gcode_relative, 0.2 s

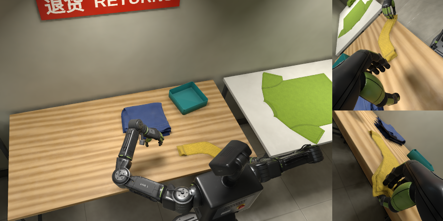R 278 -288 10, 31 21 -93, 76 53 37, 23, tips 16 28 124, 21 66 125, 4 67 126, -13 64 122, -28 67 109. L 479 188 184, 0 0 -100, 17 99 0, 59, tips 15 -10 125, 21 -84 125, 4 -84 125, -13 -85 121, -28 -87 110. Base. Camera -410 591 1673, 57 -30 -77, -38 -92 8

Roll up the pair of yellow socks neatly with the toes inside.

T1 G91 G1 X0.7 Y0.9 Z1.6 A-2.4 B3.8 C-0.1 S18.6
T1 M100 (thumb) 0.0 2.3 -0.5
T1 M100 (middle) 0.0 0.8 0.5
T1 M100 (ring) 0.0 -3.8 0.0
T1 M100 (little) 0.9 -4.1 0.0
T2 G91 G1 X0.0 Y0.0 Z0.0 A0.0 B0.0 C0.0 S59.5
